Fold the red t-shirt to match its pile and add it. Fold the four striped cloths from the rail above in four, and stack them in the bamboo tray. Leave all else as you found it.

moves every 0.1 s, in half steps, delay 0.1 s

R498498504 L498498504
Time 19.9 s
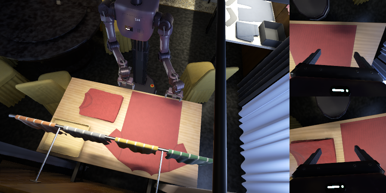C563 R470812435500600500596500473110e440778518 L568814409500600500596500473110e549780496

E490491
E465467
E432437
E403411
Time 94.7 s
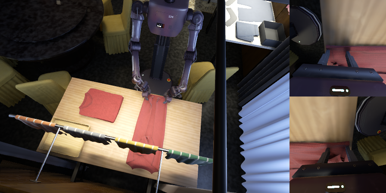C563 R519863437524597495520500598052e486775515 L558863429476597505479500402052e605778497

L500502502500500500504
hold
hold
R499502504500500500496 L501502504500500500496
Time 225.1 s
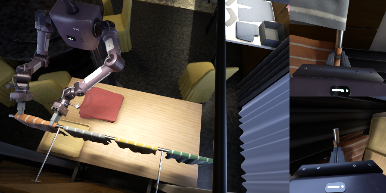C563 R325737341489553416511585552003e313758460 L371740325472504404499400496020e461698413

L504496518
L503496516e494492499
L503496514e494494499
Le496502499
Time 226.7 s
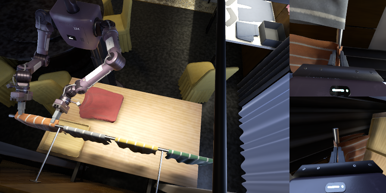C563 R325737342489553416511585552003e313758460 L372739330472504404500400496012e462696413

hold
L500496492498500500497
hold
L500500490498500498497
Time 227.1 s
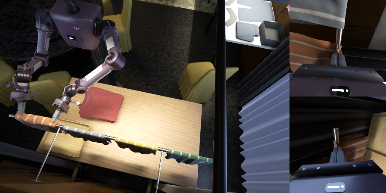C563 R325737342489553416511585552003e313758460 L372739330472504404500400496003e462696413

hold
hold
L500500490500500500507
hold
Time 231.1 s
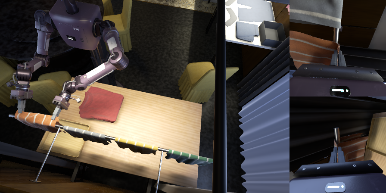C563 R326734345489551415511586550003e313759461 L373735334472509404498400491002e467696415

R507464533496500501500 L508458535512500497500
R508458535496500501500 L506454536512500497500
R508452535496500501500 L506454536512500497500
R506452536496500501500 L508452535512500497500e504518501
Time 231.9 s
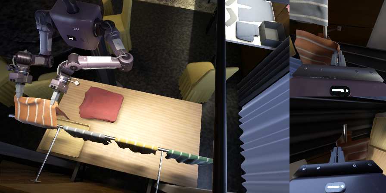C563 R329715360489545412509589544003e319761461 L377715350473527408495404474002e475703417

R506462548494500501500 L505462550510500498500e473474489
R510468557492500502500 L507466560509500496500e476446495
R511470563492500502500 L508468564509500496500e490410508
R511474563492500502500 L509474563510498498500e499384525
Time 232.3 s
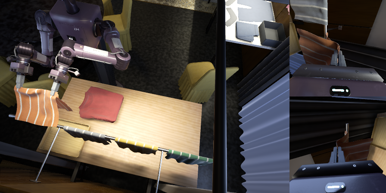C563 R331707371488540409508592539003e322762461 L379707360473534410493406467002e470697416

R513496559 L513496561508498498500e505398532
R512520557502500500500 L513522559505500497500e504430528
R509532553504500499500 L510532555506500499500e499446525
R509536551506500499500 L509536551506500499500e493450524
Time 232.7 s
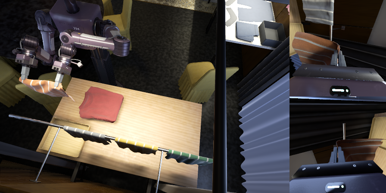C563 R334708384488539409508592538003e324766467 L382708374474538411492408463002e471676422

R508546539506500499500 L506546540506500499500e487462517
R505558525506500499500 L504558528508500498500e484470512
R502566518506500499500 L502566520507500496500e481474508
R501566514506500499500 L501566516505500497500e474480503
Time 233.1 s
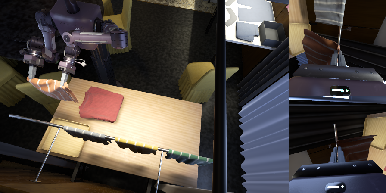C563 R336720391488543410509590542003e322772478 L383720381474542413491410458002e469666426

R501566516506500499500 L501566516506500499500e476494493
R504564518506500499500 L502564518506500499500e478512482
R503566514506500499500 L503566514508500498500e481524478
R501566506506500499500 L504566507508500498500e485528479
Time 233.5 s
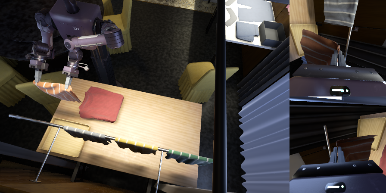C563 R336735394489547412510588546003e310774491 L384735384475547415490412454002e463664425

R501566504506500499500 L501566506506500499500
R503566503508500498500 L501566506506500499500
R503564503508498498500 L501564506506500499500
R503564503506498499500 L501564506506500499500
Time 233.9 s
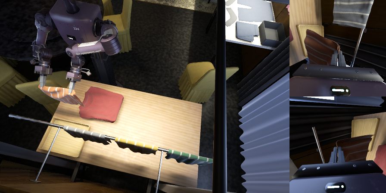C563 R336750394489551415511586550003e294768498 L384750384476551417489414450002e459671420

R503564505506500499500 L501564506506500499500e490532484
R503566505506500499500 L501566506508500498500e493530485
R503566505506500499500 L501564506508500498500e495532487
R501562504506500499500 L503562505506500499500e494528489
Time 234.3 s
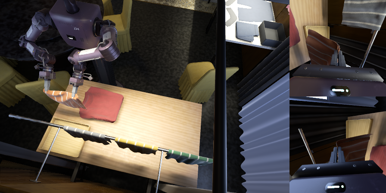C563 R336764395489555417511583554003e277754498 L384765385477556420488417446002e455678416

R503540503 L503538505
R503514503
R505502505 L501500506
L501498506
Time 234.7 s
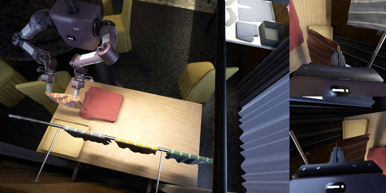C563 R336772395490557418512582556003e271746496 L384772385477557421488418444002e454683414

hold
hold
hold
R504502501 L502498502
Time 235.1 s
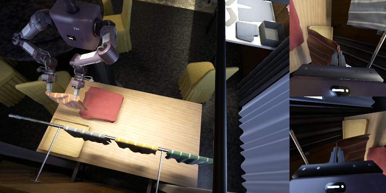C563 R336772395490557418512582556003e271746496 L384772385477557421488418444002e454683414

hold
hold
hold
hold
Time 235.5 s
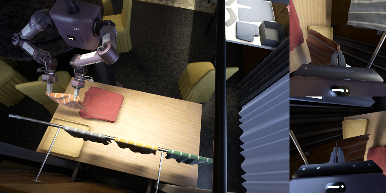C563 R337772395490557418512582556003e271746495 L384772385477557421488418444002e454683414

hold
hold
hold
hold
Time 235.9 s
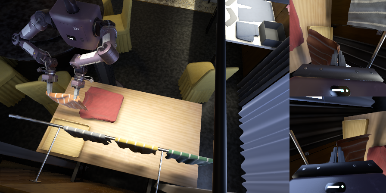C563 R337772395490557418512582556003e271746495 L384772385477557421488418444002e454683414

hold
hold
hold
hold
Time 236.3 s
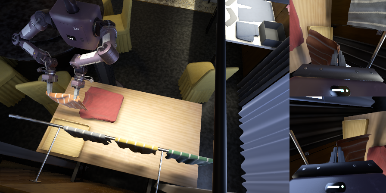C563 R337772395490557418512582556003e271746495 L384772385477557421488418444002e454683414

hold
hold
Le518512500
Le542546497
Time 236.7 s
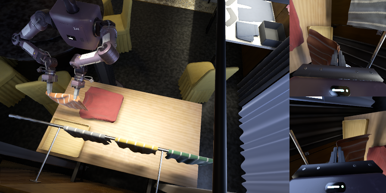C563 R337772395490557418512582556003e271746495 L384772385477557421488418444002e454683414

Le563580497
Le571600497
Re507510503 Le605652502
L510502498500500500500e573618517
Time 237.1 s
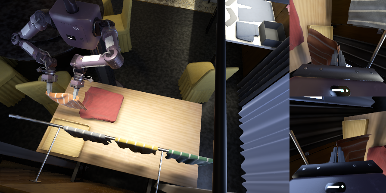C563 R336772395490557418512582556003e271745495 L384772385477558422488418443002e461692413

Re504510499 Le569622524
L507500503e547590527
Le532570526
Le529566529
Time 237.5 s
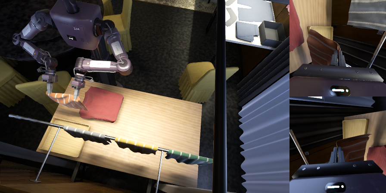C563 R337772395490557418512582556003e271746496 L384772385476557422488418444002e473715417

Le525560529
Le521554530
Le521548532
Le519542531
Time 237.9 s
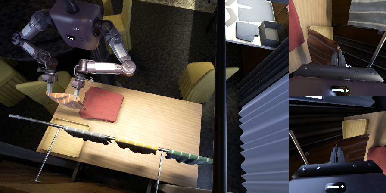C563 R337772395490557418512582556003e271746496 L384772385476558422488418444002e479730424

Le518534529
L501496504e516528529
Le516524527
Le513520524
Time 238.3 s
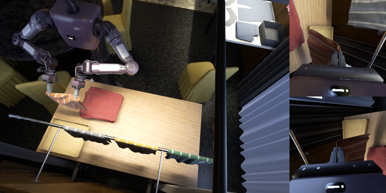C563 R337772395490557418512582556003e271746496 L384772385476558422488418444002e483739432

Le511518522
L500498502e510516520
Le508514519
Le506514517
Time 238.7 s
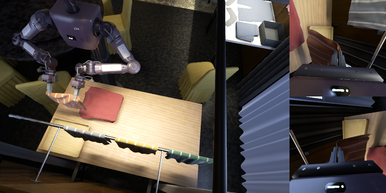C563 R337772395490557418512582556003e271746496 L384772385476558422488418444002e486744437

Le503514516
hold
hold
hold
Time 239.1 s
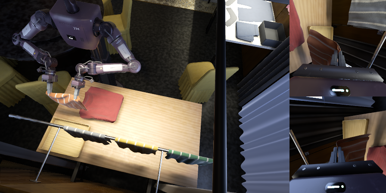C563 R337772395490557418512582556003e271746496 L384772385476557422488418444002e487746441

hold
hold
hold
B500502500
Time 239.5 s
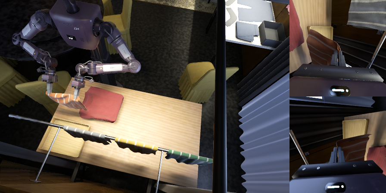C563 R337772395490557418512582556003e271746496 L384772385476557422488418444002e487746440

B500506500
B500513500
B499520500
B499526500
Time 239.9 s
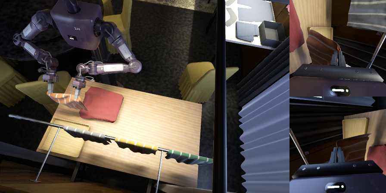C563 R339772394490557418512582556003e274746495 L387772384476557422487418444002e489746440

B500532501
B500538501
B499543500
B499548500
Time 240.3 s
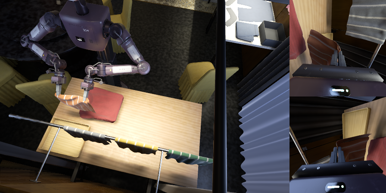C563 R356772391490557418512582556003e288746492 L403772381476557422488418444002e504746437

B499552501
B499556501
B499558501
B499561501
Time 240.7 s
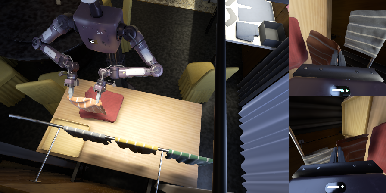C563 R379772387490557418512582556003e311746488 L427772377476557421488418444002e526746433

B499562501
B499564500
B499564500
B498563501
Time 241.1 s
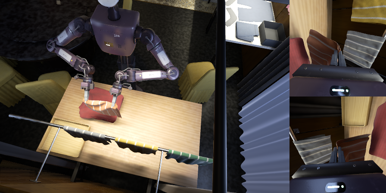C563 R407772381490557418512582556003e338746482 L455772371476557422488418444002e554746428

B498562501
B499560501
B499557501
B499554501
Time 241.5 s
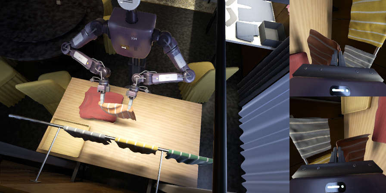C563 R435772376490557418511582556003e366746477 L483772366477557421488418444002e581746423

B499550500
B499545500
B499540501
B500535501
